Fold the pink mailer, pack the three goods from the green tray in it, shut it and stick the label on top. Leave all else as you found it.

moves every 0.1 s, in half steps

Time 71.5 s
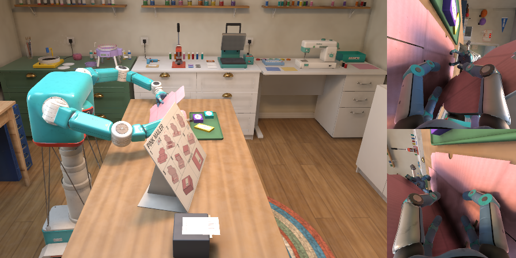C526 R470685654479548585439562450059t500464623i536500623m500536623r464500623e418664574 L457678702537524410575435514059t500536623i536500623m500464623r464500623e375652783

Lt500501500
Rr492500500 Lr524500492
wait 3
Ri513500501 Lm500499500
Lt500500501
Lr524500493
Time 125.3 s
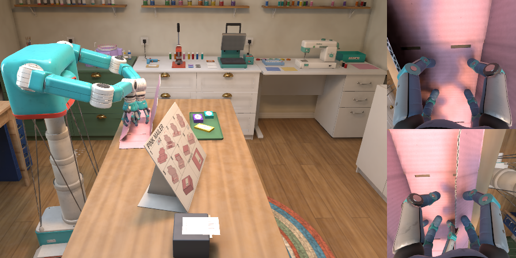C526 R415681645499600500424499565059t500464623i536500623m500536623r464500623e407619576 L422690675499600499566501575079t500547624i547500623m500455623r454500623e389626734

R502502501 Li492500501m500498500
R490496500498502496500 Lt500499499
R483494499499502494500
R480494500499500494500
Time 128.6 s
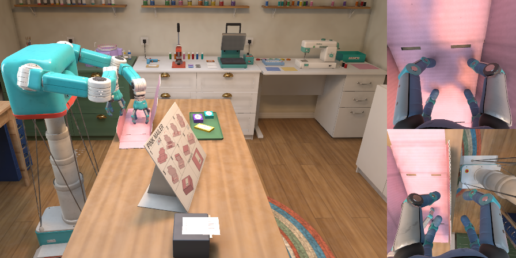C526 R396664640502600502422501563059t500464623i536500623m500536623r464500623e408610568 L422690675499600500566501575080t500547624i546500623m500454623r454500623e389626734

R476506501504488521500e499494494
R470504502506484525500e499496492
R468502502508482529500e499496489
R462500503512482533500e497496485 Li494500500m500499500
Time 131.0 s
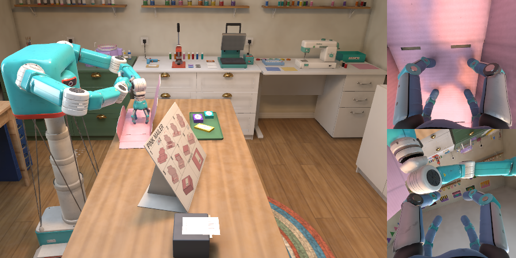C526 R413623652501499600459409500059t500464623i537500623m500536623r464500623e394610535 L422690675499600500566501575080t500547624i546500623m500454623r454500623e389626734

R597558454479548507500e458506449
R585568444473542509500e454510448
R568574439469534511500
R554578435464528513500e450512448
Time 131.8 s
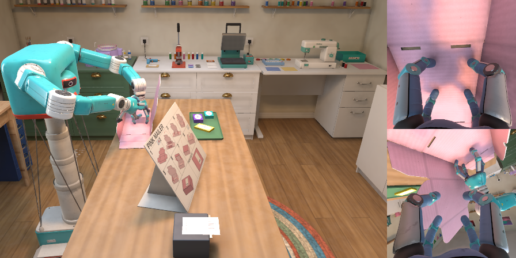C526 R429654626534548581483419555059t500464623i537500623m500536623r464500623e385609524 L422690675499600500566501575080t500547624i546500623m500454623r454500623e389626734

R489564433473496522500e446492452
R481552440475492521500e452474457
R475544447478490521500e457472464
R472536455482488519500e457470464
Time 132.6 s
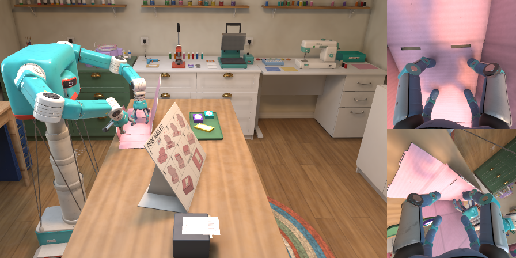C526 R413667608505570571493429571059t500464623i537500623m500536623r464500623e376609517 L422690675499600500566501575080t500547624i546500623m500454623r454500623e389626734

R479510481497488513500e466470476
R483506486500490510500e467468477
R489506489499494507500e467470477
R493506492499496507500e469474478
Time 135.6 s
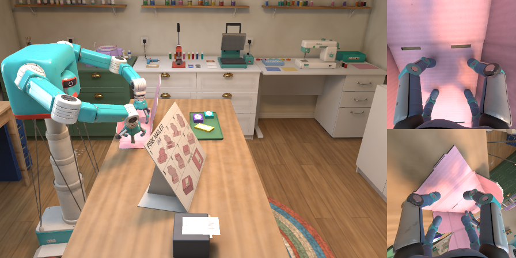C526 R425680606494579560493439579060t500465623i539500623m500539623r461500623e387615528 L422690675499600500566501575080t500547624i546500623m500454623r454500623e389626734

Ri520500500r479500500
Ri522500498m500522498r478500498
Ri522500496m500518497r478500496 Li496500501
Ri521500494m500515497r479500494
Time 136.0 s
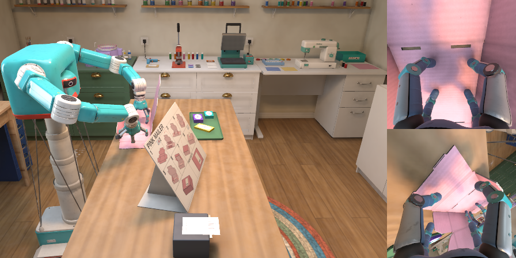C526 R425680606494579560493439579081t500467623i561500622m500562623r438500622e387615528 L422690675499600500566501575080t500547624i546500623m500454623r454500623e389626734

Ri521500492m500511498r479500492
Ri516500493m500509498r483500493
Ri512500495m500507498r488500494
Ri508500497m500507498r491500496 Lm500499500
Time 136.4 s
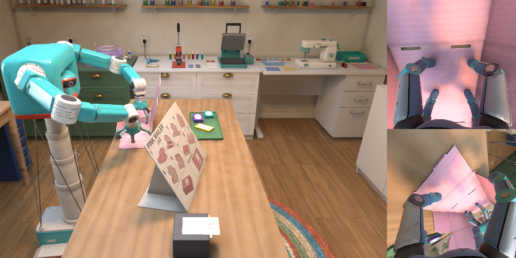C526 R425680606494579560493439579094t500467623i583500615m500574620r416500615e387615528 L422690675499600500566501575080t500547624i546500623m500454623r454500623e389626734

Ri507500497m500507498r493500496
Ri506500497m500506498r494500497
R510508500i506500497m500506498r494500497 L506530499
R514514508499492502500i506500496m500505498r494500496 Li496500501r499500501
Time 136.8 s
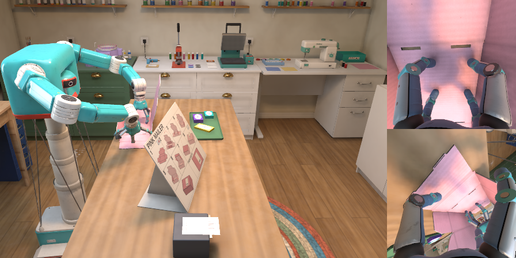C526 R425681606494580560492439579102t500467623i591500611m500583617r408500610e387615528 L422690675499600500566501575080t500547624i546500623m500454623r454500623e389626734

R518520519499486502500i506500496m500503499r494500496
R521522525498486499500i506500496r495500496
R517518526498488499500i506500496
R509514527
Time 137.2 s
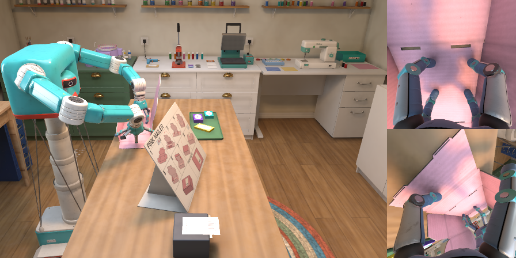C526 R427683612488580559484440578105t500467623i598500607m500585617r404500608e391619534 L422690675499600500566501575080t500547624i546500623m500454623r454500623e389626734

R502510527 Lr498500500
R492506517
R484504508500502500500 Lm500499501
R485504509500512500500r497500498
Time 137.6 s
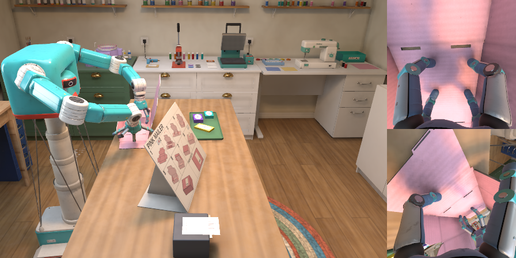C526 R423683615489580559484440578105t500467623i598500606m500585617r404500608e391619534 L422690675499600500566501575080t500547624i546500623m500454623r454500623e389626734

R494502513499520502500r496500497 Lr498500501
R510494513499514502500r496500497
R523490510500506500500r501500500
R523494506r503500502
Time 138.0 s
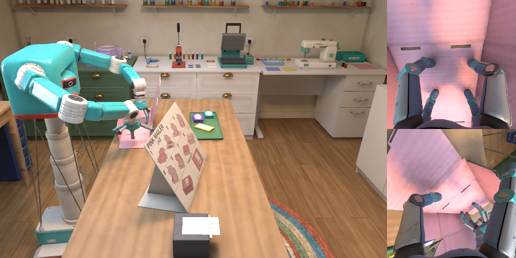C526 R423681618495580560493439579105t500467623i598500606m500585617r401500605e391617533 L422690675499600499566501575080t500547624i546500623m500454623r454500623e389626734

Rr501500501 Li496500502
Rr498500498
hold
Rr498500498
hold
R509508502t500483500i466500517m500479506r534500517
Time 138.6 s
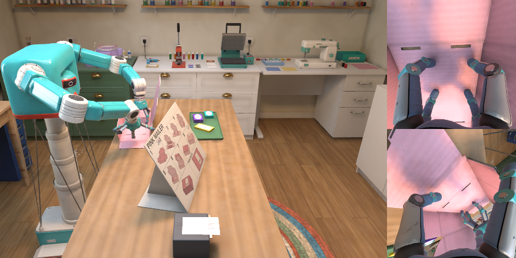C526 R423680619495580560493439579105t500467623i598500606m500585617r401500606e391617534 L422690675499600499566501575080t500547624i546500623m500454623r454500623e389626734

R508506509i462500517m500476506r538500517e491472480
R509506515t500485500i473500514r526500514
R509506517t500493499i494500504m500485501r507500504
R509506517t500496500m500486501
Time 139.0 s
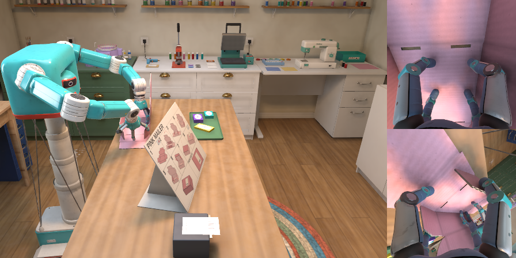C526 R423680621494580560493439579098t500450623i571500622m500561623r428500622e393616535 L422690675499600500566501575080t500547624i546500623m500454623r454500623e389626734

R509504517t500493500i497500502m500496501r503500502
R510506513t500505501i478500505m500487502r522500505
Rt500521499i454500503m500468497r545500503
Rt500537492i435500492m500448485r565500492
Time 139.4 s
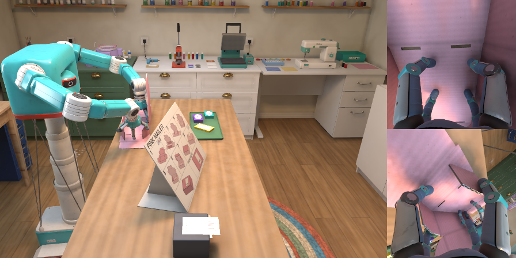C526 R423680624494580560492439579079t500453624i566500624m500546624r439500626e394617537 L422690675499600500566501575079t500546624i546500623m500454623r454500623e389626734

Rt500534490i434500486m500452481r562500485 Li497500501
Rt500525489i440500477m500465478r544500478 Lt500500499r497500500
R519508502t500492505i500500498m500517508r484500502 L501534498m500497501
Rt500481507i506500499m500533514r472500507 Lm500496501r499500500
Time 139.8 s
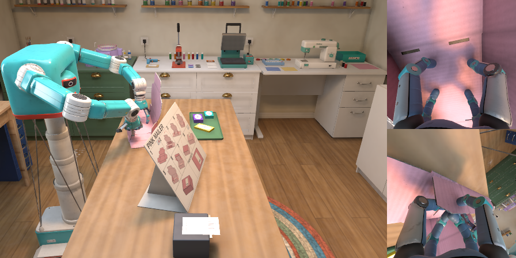C526 R422680624493579560492439579003t500484616i519500619m500500607r491500615e394617537 L422690676500600499566501575078t500546623i545500623m500455623r452500623e389626734

Rt500465507i530500503m500543515r464500508 Lr501500500
Rt500465501i532500500m500535505r472500503
Rt500483500i528500498m500521501 Li499500501m500496500
Rt500497500i509500500 Li500500501r502500500
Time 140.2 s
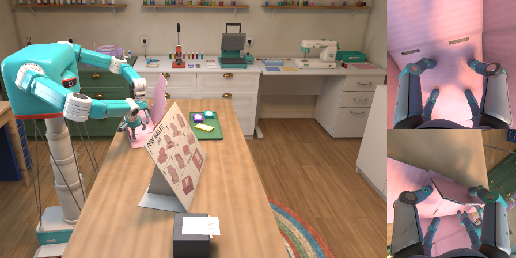C526 R423680624494579560492439579086t500446623i552500622m500545623r455500624e394617537 L422690675499600499566501575078t500546623i545500623m500455623r452500623e389626734

Rt500505500i498500500m500504500 Lm500495500
Ri492500501 Li500500502m500495501
Rt500502500 Li501500502r503500500
Lm500494501
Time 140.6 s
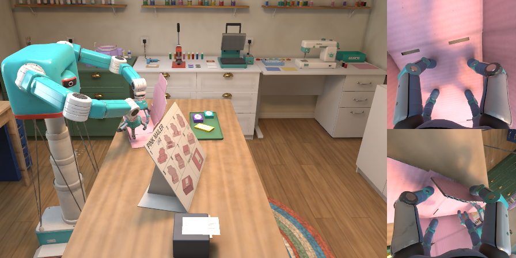C526 R423680624494579560493439579085t500450623i550500623m500549623r451500623e394617537 L422690675500600499566501575078t500546623i545500622m500455623r452500623e389626734

hold
Li502500502r503500500
Lm500493501
Lr504500500
R509506495 Li503500502r504500500
R513502477 L501532498502500501500m500492501r504500501
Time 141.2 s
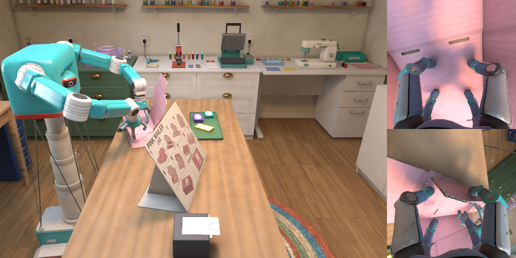C526 R423680624494580560493439579084t500451623i549500623m500549623r451500623e394617537 L422690675499600499566501575078t500546623i545500623m500455623r454500623e389626734

R517500460 L501532498502500504500
R521500451
R524500450 L501534498i504500502m500493501
R529500454
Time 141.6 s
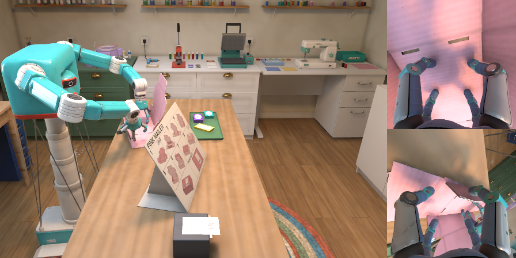C526 R425679616495580560493439579084t500451623i549500623m500549623r451500623e390615532 L422690675498600500566502575080t500546623i545500623m500453623r454500623e389626733

R535504459 Lr502500502
R547510473493492499500 L500534500
R553516488487484497500 Lm500495500r501500501
R556518503484478498500 Li504500501m500496500
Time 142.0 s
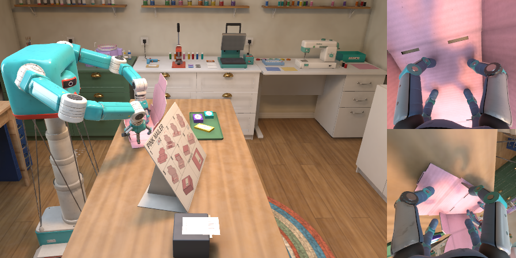C526 R432679608492582556487443581084t500451623i549500623m500549623r451500623e392616534 L422690675498600499566502575082t500546623i546500624m500451624r455500623e389626733

R554522509484476498500e521482525 Lm500497500r500500501
R539516508488484499500 Lm500499500
hold
Li504500501m500501500r499500502
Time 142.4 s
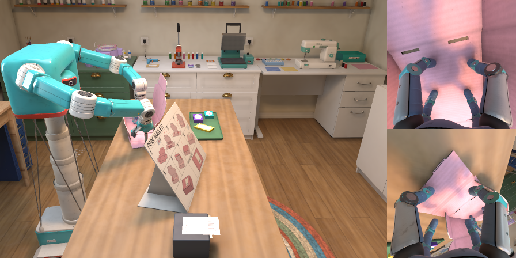C526 R438682609486586549477450583084t500451623i549500623m500549623r451500623e398616543 L422690675498600499566502575083t500546623i546500624m500450624r455500623e389625733

hold
Lm500502499r499500501
Lr498500501
Li505500501m500503500
R510506500 Lm500502500
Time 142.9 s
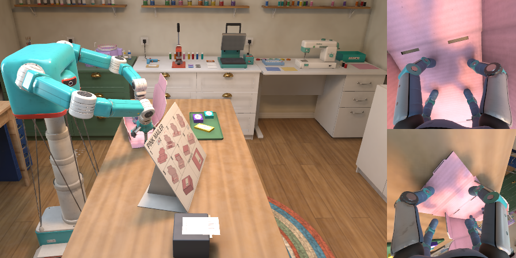C526 R438682609487586548477450583084t500451623i549500623m500549623r451500623e398616543 L422690675499600500566501575081t500546623i546500623m500452623r455500623e389625733

hold
Lr497500501
hold
Lm500502500
Rt500516500i509500501m500510501r489500500 Li505500500r496500501
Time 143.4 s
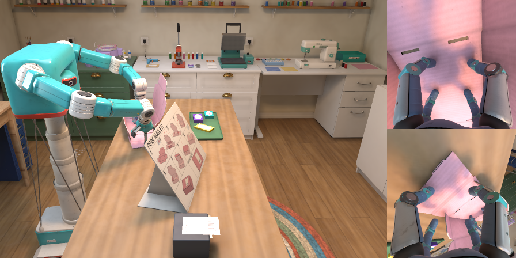C526 R437682609487586548477450583084t500451623i549500623m500549623r451500623e398616542 L422690675499600500566501575080t500546623i546500623m500453623r455500623e389625733

Ri515500499m500515499r484500498
Ri521500496m500517498r478500496
Ri521500494m500515497r479500494 Li505500501r496500502
R513506500i521500492m500512498r479500492 Lm500502501
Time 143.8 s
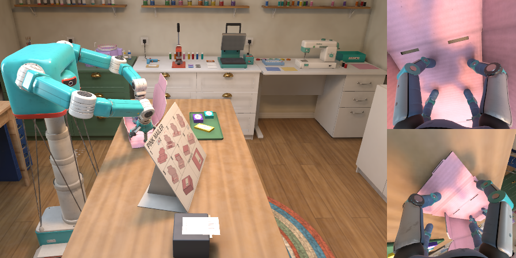C526 R437682609487586548477450583085t500466623i568500621m500565622r431500621e398616542 L422690675499600499566501575080t500546623i546500622m500453623r455500623e389626733

Ri516500494m500509498r483500493 Lm500503501r495500502
Ri512500495m500508498r487500494
Ri509500496m500508498r491500496
Ri508500496m500507498r492500496 Lr494500502
